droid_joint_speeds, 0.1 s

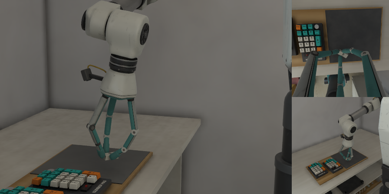R joints 84 36 -108 114 -117 75 31, 431 -95 62, 20 -7 -98, -59 -80 -7, 13, tips 0 -11 199, 12 7 199, -12 7 199. Torso joints 396. Base. Camera 138 891 399, 20 -96 -20, -98 -20 1

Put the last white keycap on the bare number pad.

[0.01, -0.80, -0.03, -0.28, -0.10, 0.23, -0.45, 1.00, 0.000, 0.000, 0.000, -0.008, 0.009, 0.000, 0.000, 0.000, 0.000, 0.000, 0.000, 0.000, 0.00]
